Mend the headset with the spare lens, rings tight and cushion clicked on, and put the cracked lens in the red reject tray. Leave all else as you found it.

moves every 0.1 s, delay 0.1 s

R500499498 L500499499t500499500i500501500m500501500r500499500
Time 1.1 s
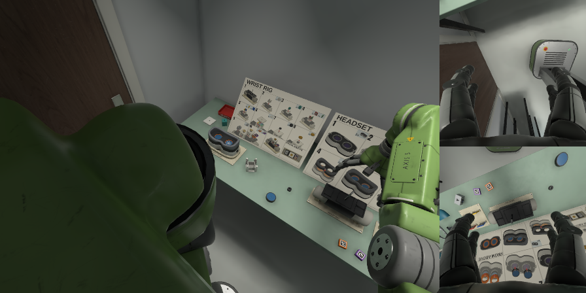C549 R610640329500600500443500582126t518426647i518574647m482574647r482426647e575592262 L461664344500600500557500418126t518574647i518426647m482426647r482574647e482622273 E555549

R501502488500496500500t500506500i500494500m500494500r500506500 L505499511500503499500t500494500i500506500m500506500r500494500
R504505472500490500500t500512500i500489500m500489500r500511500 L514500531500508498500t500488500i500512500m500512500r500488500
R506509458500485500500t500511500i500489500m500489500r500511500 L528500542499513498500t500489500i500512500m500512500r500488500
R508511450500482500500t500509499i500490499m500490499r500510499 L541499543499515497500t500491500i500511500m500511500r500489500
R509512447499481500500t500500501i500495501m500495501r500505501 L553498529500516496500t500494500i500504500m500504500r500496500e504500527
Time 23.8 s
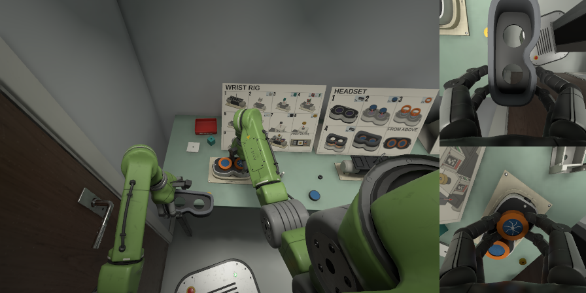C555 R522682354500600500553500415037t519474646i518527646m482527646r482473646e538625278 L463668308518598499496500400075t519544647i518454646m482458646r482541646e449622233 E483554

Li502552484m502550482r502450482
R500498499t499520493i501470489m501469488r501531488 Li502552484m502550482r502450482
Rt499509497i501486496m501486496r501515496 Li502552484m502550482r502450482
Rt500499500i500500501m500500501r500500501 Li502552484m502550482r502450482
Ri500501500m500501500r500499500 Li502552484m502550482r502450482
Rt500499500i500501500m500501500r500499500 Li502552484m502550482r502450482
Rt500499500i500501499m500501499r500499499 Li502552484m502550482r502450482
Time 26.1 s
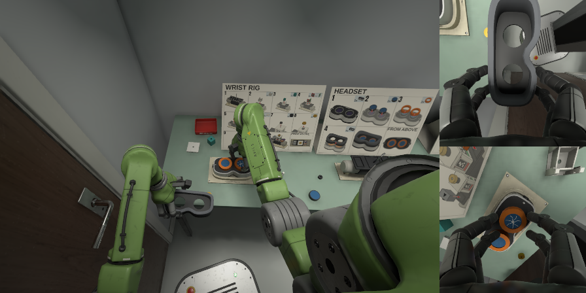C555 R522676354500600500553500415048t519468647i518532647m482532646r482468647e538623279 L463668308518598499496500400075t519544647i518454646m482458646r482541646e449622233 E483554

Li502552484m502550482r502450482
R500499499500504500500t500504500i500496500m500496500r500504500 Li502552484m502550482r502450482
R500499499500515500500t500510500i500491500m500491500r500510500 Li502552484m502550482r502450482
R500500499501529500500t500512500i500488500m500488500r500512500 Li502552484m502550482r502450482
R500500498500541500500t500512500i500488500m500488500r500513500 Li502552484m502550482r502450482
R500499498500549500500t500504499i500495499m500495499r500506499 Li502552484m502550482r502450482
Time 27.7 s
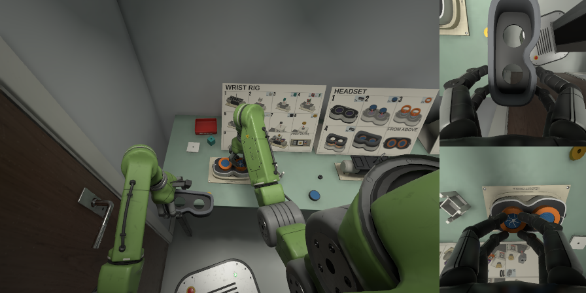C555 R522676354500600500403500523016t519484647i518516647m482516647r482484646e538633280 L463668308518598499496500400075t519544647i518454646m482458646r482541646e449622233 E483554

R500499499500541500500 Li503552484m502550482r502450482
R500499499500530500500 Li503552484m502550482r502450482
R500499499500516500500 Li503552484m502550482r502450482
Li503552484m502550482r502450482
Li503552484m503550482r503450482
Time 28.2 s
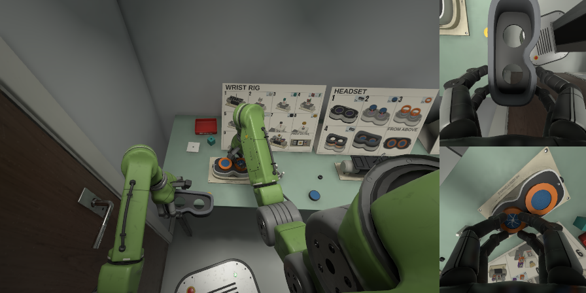C555 R522676354501600500423500564016t519484647i518516647m482516647r482484646e538635281 L463668308518598499496500400075t519544647i518454646m482458646r482541646e449622233 E483554

Li503552484m503550482r503450482
R500502499 Li503552484m503550482r503450482
R500508499 Li503552484m503550482r503450482
R501512499500496500500 Li503552484m503550482r503450482
R500507499500484500500 Li503552484m503550482r503450482
R501504498500471500500m500501500 Li503552484m503550482r503450482
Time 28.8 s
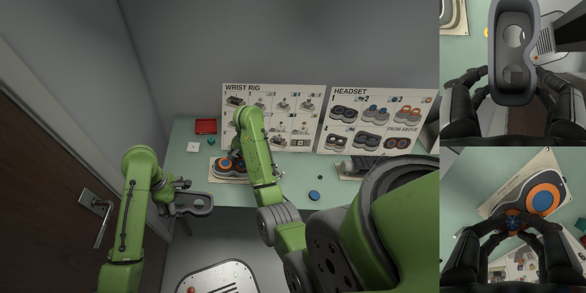C555 R522678354500600500420500560016t519484647i518516646m482515646r482484646e538635281 L463668308518598499496500400075t519544647i518454646m482458646r482541646e449622234 E483554

R501504498500458500500 Li503552484m503550482r503450482
R501504499500450500500 Li503552484m503550482r503450482
R501504499500447500500 Li503552484m503550482r503450482
R501503499500447500500 Li503552484m503550482r503450482
R501503499500446500500t499499500 Li503552484m503550482r503450482
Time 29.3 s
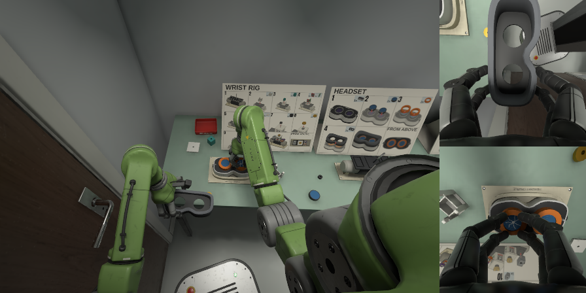C555 R522678354500600500400500490016t519484646i518516646m482516646r482485646e538633281 L463668308518598499496500400075t519544647i518454646m482458646r482541646e449622234 E483554

R501503499500446500500i500499501r500499501 Li503552484m503550482r503450482
R501504499500447500500 Li503552484m503550482r503450482
R501503499500447500500m500500501r500498501 Li503552484m503550482r503450482
R501504499501447499500 Li503552484m503550482r503450482
R501504499501446500500i500498500 Li503552484m503550482r503450482
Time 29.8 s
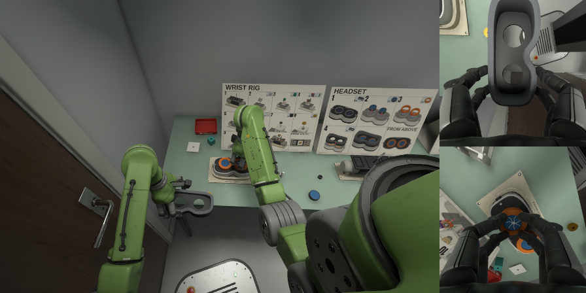C555 R522678354500600500462500407017t518484646i518517647m482516647r482485647e538629280 L463668308518598499496500400075t519544647i518454646m482458646r482541646e450622234 E483554

R501504499500446500500 Li503552484m503550482r503450482
R501503499500446500500 Li503552484m503550482r503450482
R501504499500446500500i500497500m500500499 Li503552484m503550482r503450482
R501504499500447500500 Li503552484m503550482r503450482
R501504499501447500500 Li503552484m503550482r503450482
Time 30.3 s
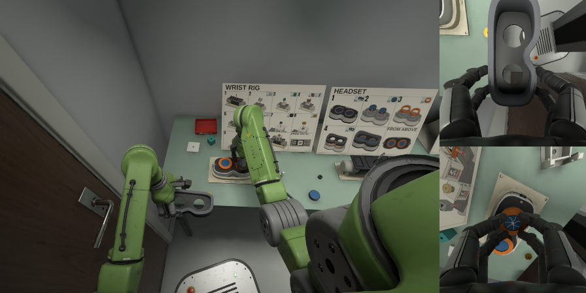C555 R522678354500600500549500413017t518484646i518517647m482516647r482484647e538626280 L463668308518598499496500400075t519544647i518454646m482458646r482541646e449622234 E483554

R501504499501446500500 Li503552484m503550482r503450482
R501504499500446500500m500500501r500498501 Li503552484m503550482r503450482
R500504500499446500500 Li503552484m503550482r503450482
R500504500499446500500 Li503552484m503550482r503450482
R500504499500449500500 Lt499468492i503552484m503550482r503450482
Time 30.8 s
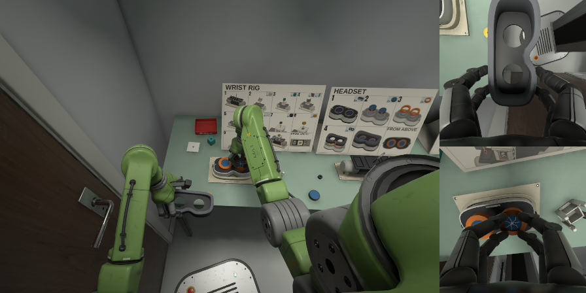C555 R522678354501600500600499504016t518484646i518516647m482516647r482484646e538622280 L463668308518598499496500400075t519544647i518454646m482458646r482541646e449622234 E483554

R500504499500457501500 Li503552484m503550482r503450482
R500504499500468501500 Li503552484m503550482r503450482
R500504499500483500500 Li503552484m503550482r503450482
Rm500501500 Li503552484m503550482r503450482
Li503552484m503550482r503450482
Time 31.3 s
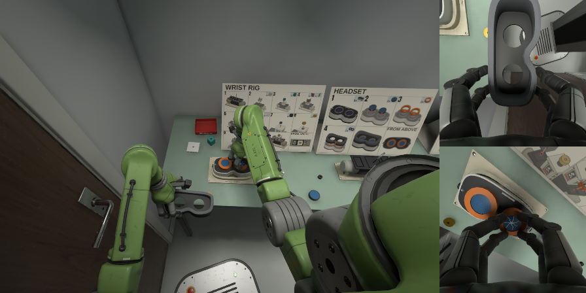C555 R522678354500600501582500557015t518484646i518515647m482515647r482484647e538620279 L463668308518598499496500400075t518544646i518454646m482458646r482541646e449622234 E483554

Ri500500499 Li503552484m503550482r503450482
R500502499 Li503552484m503550482r503450482
R500496499 Li503552484m503550482r503450482
R500491499500504500500i500501500 Li503552484m503550482r503450482
R500492499500516500500i500501501 Li503552484m503550482r503450482
R500497498500529500500r500501499 Li503552484m503550482r503450482
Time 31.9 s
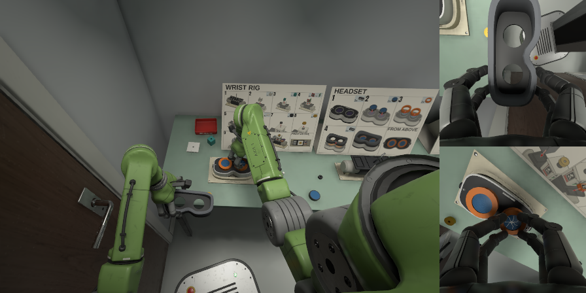C555 R522676354500600500583500556015t518484646i518515646m482516647r482483647e538619278 L463668308518598499496500400075t518544646i518454646m482458646r482541646e449622233 E483554

R501499498500541500500 Li503552484m503550482r503450482
R501499499500549500500 Li503552484m503550482r503450482
R500499500500552500500 Li503552484m503550482r503450482
R499500499500553500500 Li503552484m503550482r503450482
R500500499500553500500 Li503552484m503550482r503450482
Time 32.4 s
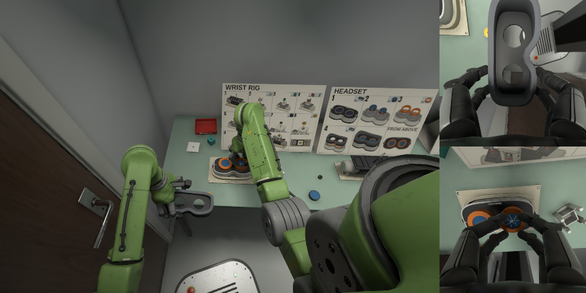C555 R522675354500600500598500482016t518484646i518516647m482516647r482484646e538622279 L463668308518598499496500400075t518544646i518454646m482458646r482541646e449622233 E483554

R500499499500552500500 Li503552484m503550482r503450482
R500499499500552500500e500503501 Li503552484m503550482r503450482
R500499499500553500500 Li503552484m503550482r503450482
R500500499500553499500 Li503552484m503550482r503450482
R500500499500553499500 Li503552484m503550482r503450482
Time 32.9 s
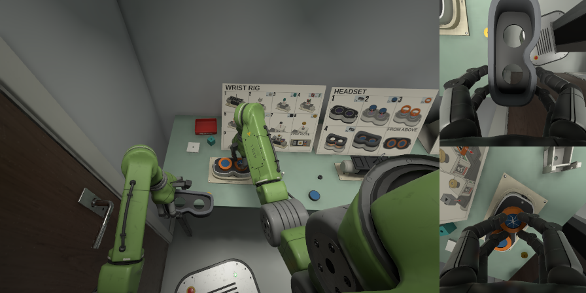C555 R522676354500600500538500408016t518484646i518516647m482516647r482484646e538626279 L463668308518598499496500400075t518544646i518454646m482458646r482541646e449622233 E483554

R500500499500552500500 Li503552484m503550482r503450482
R500499499500552500500 Li503552484m503550482r503450482
R500499499500553500500 Li503552484m503550482r503450482
R500499499500553500500 Li503552484m503550482r503450482
R500500499500552500500 Li503552484m503550482r503450482
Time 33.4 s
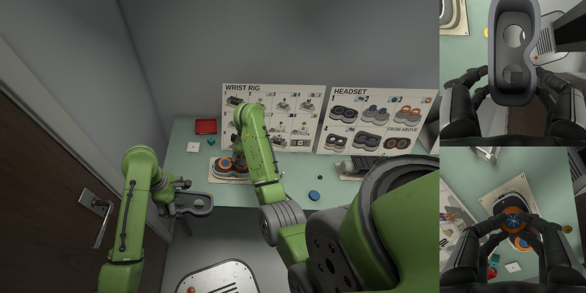C555 R522676354500600500443500418016t518484646i518516647m482516647r482484646e538630280 L463668308518598499496500400075t518544646i518454646m482458646r482541646e449622233 E483554

R500500499500552500500 Lt500468493i503552484m503550482r503450482
R500500499500553500500 Li503552484m502550482r503450482
R500499499500553500500 Li503552484m502550482r502450482
R500499499500552500500 Li503552484m502550482r502450482
R500499499500549500500 Li503552484m502550482r502450482
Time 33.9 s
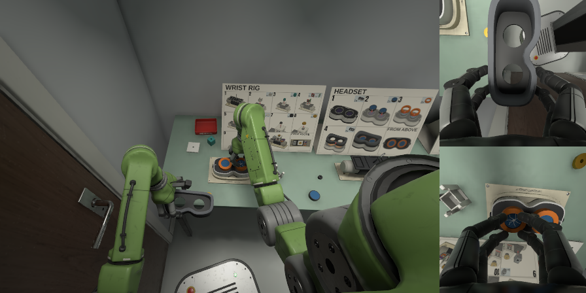C555 R522676354500600500401500512016t518484646i518516647m482516647r482484646e538635281 L463668308518598499496500400075t519544646i518454646m482458646r482541646e449622233 E483554

R500499499500542500500 Li503552484m502550482r502450482
R500500499500531500500 Li503552484m503550482r503450482
R500499499500516500500 Li503552484m503550482r503450482
Li503552484m503550482r503450482
R500500499 Li503552484m503550482r503450482
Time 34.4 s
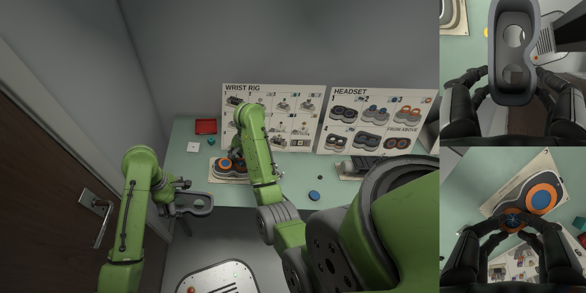C555 R522676354500600500423500564016t518484646i518516647m482516647r482484646e537637282 L463668308518598499496500400075t519544646i518454646m482458646r482541646e449622233 E483554

Li503552484m503550482r503450482
Li503552484m503550482r503450482
R500501499 Li503552484m503550482r503450482
R500507499 Li503552484m503550482r503450482
R500508499500496500500 Li503552484m503550482r503450482
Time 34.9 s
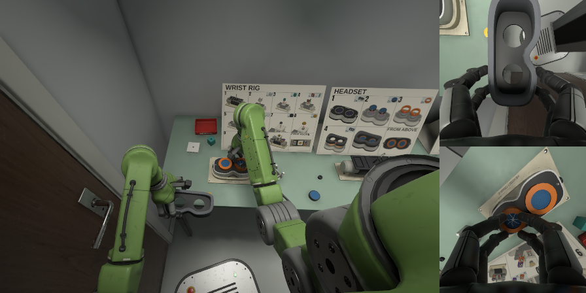C555 R522677354500600500423500564016t518484646i518516647m482516647r482484646e538637282 L463668308518598499496500400075t519544646i518454646m482458646r482541646e449622233 E483554

R500503499501485500500 Li503552484m503550482r503450482
R500500499501471500500 Li503552484m503550482r503450482
R500501499500458500500i500501500 Li503552484m503550482r503450482
R500502498500450500500 Li503552484m503550482r503450482
R501502498500448500500 Li503552484m503550482r503450482
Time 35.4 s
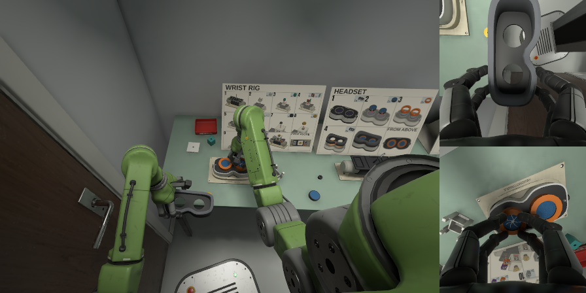C555 R522678354500600500402500519016t518484646i518516646m482516646r482484646e538636281 L463668308518598499496500400075t519544646i518454646m482458646r482541646e449622233 E483554

R501503498500448499500t501500500 Li503552484m503550482r503450482
R501503499500447499500 Li503552484m503550482r503450482
R501504499500447499500 Li503552484m503550482r503450482
R501503499500447500500t500500501 Li503552484m503550482r503450482
R501503499500447500500t500501500i500498500m500498500r500502500 Li503552484m503550482r503450482
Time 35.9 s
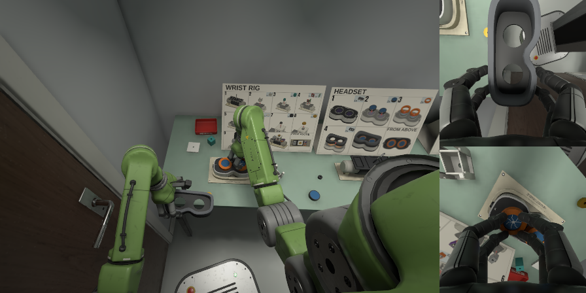C555 R522678354500600500430500429017t519484646i518517646m482516646r482484646e538633281 L463668308518598499496500400075t519544646i518454646m482458646r482541646e450622234 E483554

R501504499500447499500t500504499i500493498m500493498r500507498 Li503552484m503550482r503450482
R501504499500447499500t500506498i500489497m500489497r500510497 Li503552484m503550482r503450482
R502503499500447500500t500504499i500491498m500492498r500507498 Li503552484m503550482r503450482
R501502498500447500500t499500500i500497499m500499499r500501499 Li503552484m503550482r503450482
R500502498500447500500t499496502i500502501m500503501r500497501 Li503552484m503550482r503450482
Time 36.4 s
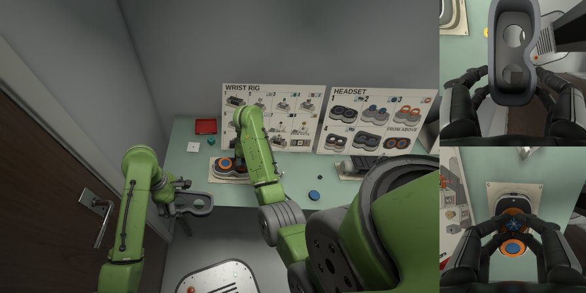C555 R522679354500600500512500401002t519491644i518509644m482508644r482492644e538630280 L463668308518598499496500400075t519544646i518454646m482458646r482541646e449622234 E483554

R500502498500447500500i500504502m500505502r500496502 Li503552484m503550482r503450482
R500502498500447500500t500495502i500504502r500496502 Li503552484m503550482r503450482
R500503498500447500500t500495502i500504502m500505502r500496502 Li503552484m503550482r503450482
R500504499499447500500i500504501r500496501 Li503552484m503549482r503450482
R500505499499447500500 Li503552484m503549482r503450482
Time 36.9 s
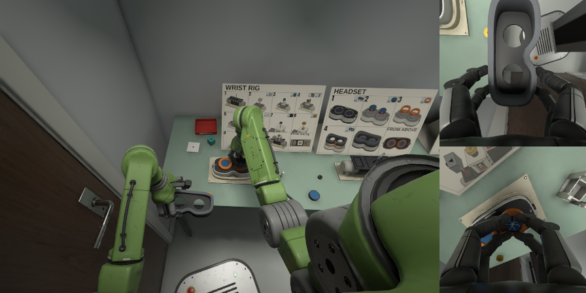C555 R522678354500600501594500465005t518489645i518510645m482510645r482490645e538626279 L463668308518598499496500400075t519544646i518454646m482458646r482541646e449622234 E483554

R501504498500447500500t500496501i500504501 Li503552484m503550482r503450482
R501504498500449500500t500495502m500504502r500496502 Li503552484m503550482r503450482
R501504498499457500500 Li503552484m503550482r503450482
R501504499499469500500 Li503552484m503549482r503450482
R501505498500484500500 Li503552484m503549482r503450482
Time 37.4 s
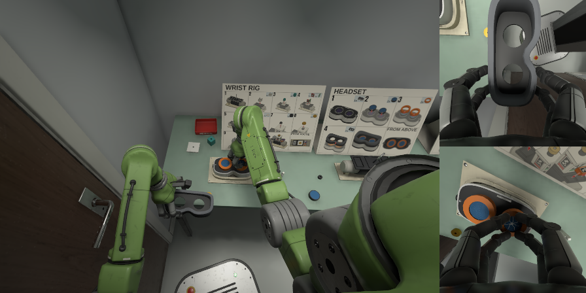C555 R522678354500600500586500550007t518488645i518512645m482510645r482488645e538623279 L463668308518598499496500400075t519544646i518454646m482458646r482541646e449622234 E483554

R501505498500495500500m500504501 Li503552484m503550482r503450482
Li503552484m503550482r503450482
Li503552484m503550482r503450482
R501503498i500503501m500504501r500496501 Li503552484m503549482r503450482
R500496498t500490502i500509502m500510502r500490502 Li503552484m503549482r503450482
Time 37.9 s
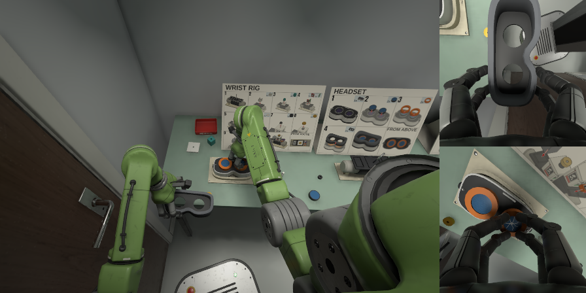C555 R522678354500600500582500558009t518488645i518513645m482512645r482488645e538622279 L463668308518598499496500400075t519544646i518454646m482458646r482541646e449622234 E483554

R500492498500504500500t500482502i500517502m500518502r500482502 Li503552484m503550482r503450482
R500492499500516500500t500480501i500520501m500520501r500480501 Li503552484m503550482r503450482
R501496499500529500500t500486500 Li503552484m503550482r503450482
R500498499500541500500 Li503552484m503549482r503450482
R500499499500548500500 Li503552484m503549482r503450482
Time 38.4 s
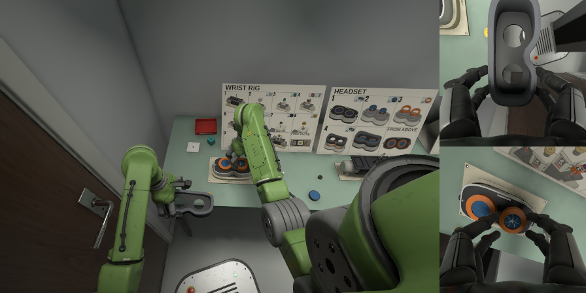C555 R522676354500600500598500521052t518466647i518534647m482534647r482466647e538623279 L463668308518598499496500400075t519544646i518454646m482458646r482541646e449622233 E483554

R500500499500551500500 Li503552484m503550482r503450482
R500500499500552500500m500501500 Li503552484m503550482r503450482
R500500499500551500500 Li503552484m503550482r503450482
R500499499500551500500 Li503552484m503549482r503450482
R500499499500552500500 Li503552484m503549482r503450482
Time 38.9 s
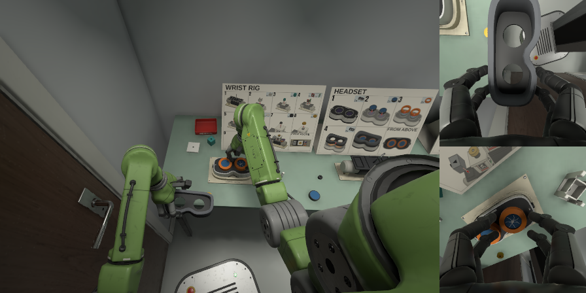C555 R522676353500600500573500432054t518465647i518535647m482535647r482465647e538627279 L463668308518598499496500400075t519544646i518454646m482458646r482541646e449622233 E483554

R500499499500552500500 Li503552484m503549482r503450482
R500499499500551500500 Li503552484m503550482r503450482
R500500499500551500500 Li503552484m503550482r503450482
R500500500500552500500 Li503552484m503549482r503450482
R500500499499549500500 Li503552484m503549482r503450482
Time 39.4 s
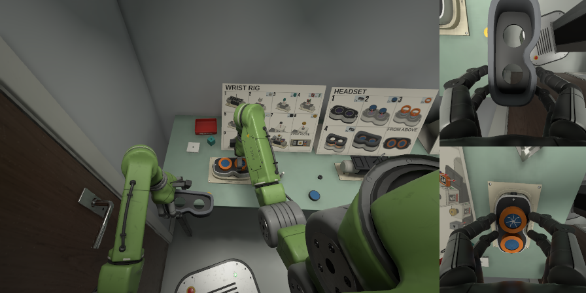C555 R522676354500600501494501400054t518465647i518535647m482535647r482465647e538631280 L463668308518598499496500400075t519544646i518454646m482458646r482541646e449622233 E483554

R500499499500541500500 Li503552484m503549482r503450482
R500499499500530500500 Li503552484m503550482r503450482
R500499499500516500500 Li503552484m503550482r503450482
Li503552484m503549482r503450482
Li503552484m503549482r503450482
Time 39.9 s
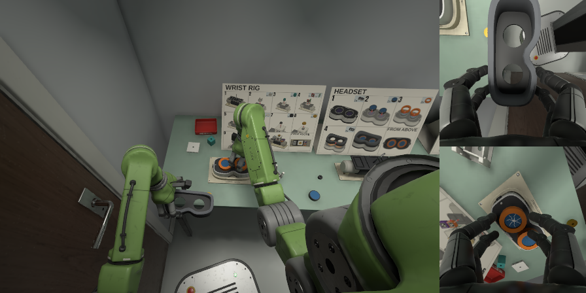C555 R522676354500600500441500419054t518465647i518535647m482535647r482465647e538633280 L463668308518598499496500400075t519544646i518454646m482458646r482541646e449622233 E483554

Li503552484m503549482r503450482
R500501499 Li503552484m503550482r503450482
R500506499 Li503552484m503550482r503450482
R499511499 Li503552484m503549482r503450482
R499513499 Li503552484m503549482r503450482
R500511499 Li503552484m503549482r503450482
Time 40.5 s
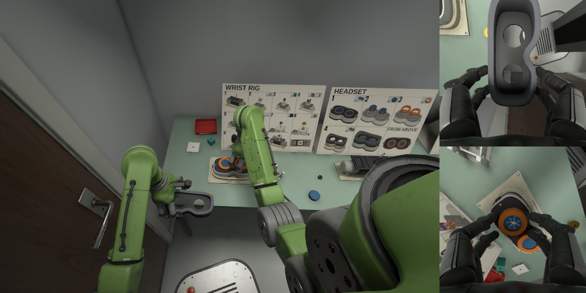C555 R522679354500600500442500419054t518465647i518535647m482535647r482465647e538635280 L463668308518598499496500400075t519544646i518454646m482458646r482541646e449622233 E483554

R500505499 Li503552484m503550482r503450482
Li503552484m503550482r503450482
Li503552484m503549482r503450482
R500500499 Li503551484m503549482r503450482
Rt500504500i500496500m500496500r500504500 Li503552484m503549482r503450482
Rt500510500i500490500m500490500r500510500 Li503552484m503550482r503450482
R500499499t500502499i500497499m500497499r500503499 Li503552484m503550482r503450482
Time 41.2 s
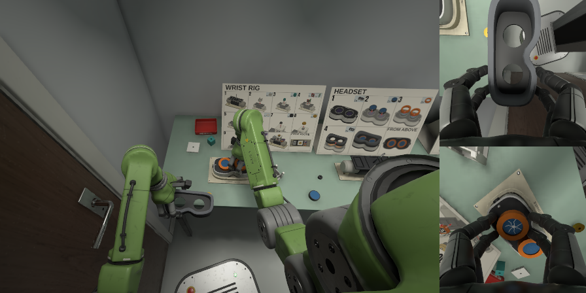C555 R522682354500600500442500419050t518467647i518533647m482534647r482467647e538635280 L463668308518598499496500400075t519544646i518454646m482458646r482541646e449622233 E483554

Rt500508498i500489498m500489498r500511498 Li503551484m503549482r503450482
Rt500513496i500481494m500482495r500518495 Li503551484m503549482r503450482
Rt500519495i500474492m500475492r500526492 Li503552484m503549482r503450482
Rt500517495 Li503552484m503550482r503450482
Ri500475492 Li503552484m503550482r503450482
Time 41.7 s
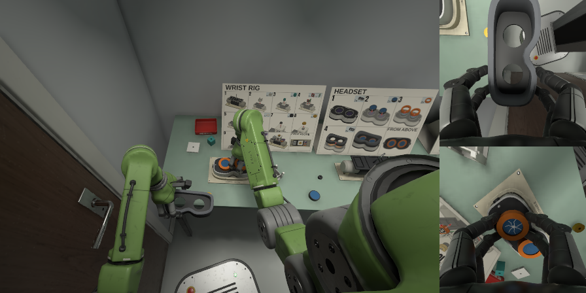C555 R522682354500600500442500419040t519472646i518528646m482527646r482473646e538635280 L463668308518598499496500400075t519544646i518454646m482458646r482541646e449622233 E483554

Rr500523492 Li503551484m503549482r503450482
Li503551484m503549482r503450482
Li503551484m503549482r503450482
R500499499500497500500 Li503552484m503550482r503450482
R500498499500488500500 Li503552484m503550482r503450482
R500498499500479500500 Li503552484m503549482r503450482
R500499499500470500500 Li503551484m503549482r503450482
